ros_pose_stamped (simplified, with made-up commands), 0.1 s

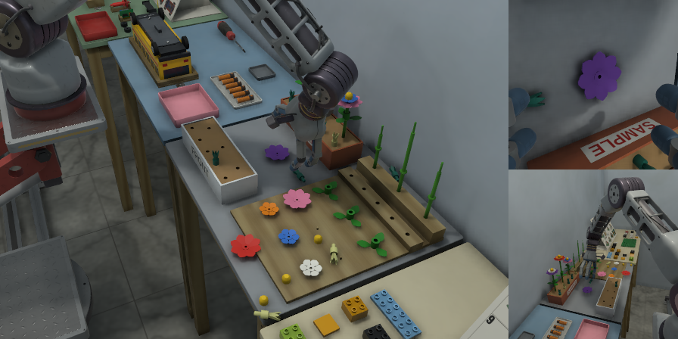R 741 -334 73, 2 50 -87, 4 87 50, 98, tips 18 -57 147, 18 57 147, -18 56 147, -18 -57 147. Base. Camera 282 -1105 734, 33 69 -64, 90 -43 0
pose: {position: {x: 0.7407, y: -0.3342, z: 0.0727}, orientation: {x: 0.020, y: 0.966, z: 0.257, w: 0.004}}
gripper: {position: 0.0982}
thumb: {thumb_x: 0.0183, thumb_y: -0.0572, thumb_z: 0.1467}
index: {index_x: 0.0184, index_y: 0.0570, index_z: 0.1468}
middle: {middle_x: -0.0184, middle_y: 0.0563, middle_z: 0.1465}
ring: {ring_x: -0.0184, ring_y: -0.0570, ring_z: 0.1466}
base: {forward: 0.0000, left: 0.0000, turn_left: 0.000}

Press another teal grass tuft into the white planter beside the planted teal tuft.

pose: {position: {x: 0.7402, y: -0.3354, z: 0.0694}, orientation: {x: 0.101, y: 0.968, z: 0.229, w: 0.022}}
gripper: {position: 0.0808}
thumb: {thumb_x: 0.0183, thumb_y: -0.0472, thumb_z: 0.1467}
index: {index_x: 0.0184, index_y: 0.0460, index_z: 0.1468}
middle: {middle_x: -0.0184, middle_y: 0.0453, middle_z: 0.1465}
ring: {ring_x: -0.0184, ring_y: -0.0470, ring_z: 0.1466}
